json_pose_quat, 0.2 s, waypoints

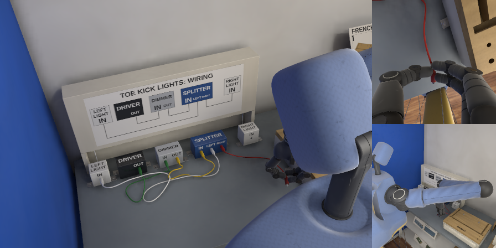R 491 -310 80, 3 -2 -100, -54 -84 0, 0, tips 0 -14 158, 15 4 159, -15 12 160. Base. Camera -168 310 1030, 73 -28 -63, -40 -91 -6
{"arm": {"position": [0.491, -0.310, 0.080], "rotation": [0.007, 0.959, -0.281, 0.018], "gripper": 0.000, "thumb": [0.000, -0.014, 0.158], "index": [0.015, 0.004, 0.159], "middle": [-0.015, 0.012, 0.160]}, "base": [0.000, 0.000, 0.000]}

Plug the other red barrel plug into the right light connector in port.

{"arm": {"position": [0.510, -0.310, 0.088], "rotation": [-0.006, 0.912, -0.408, 0.040], "thumb": [0.000, 0.002, 0.149], "index": [0.015, -0.006, 0.153], "middle": [-0.015, -0.002, 0.153]}}
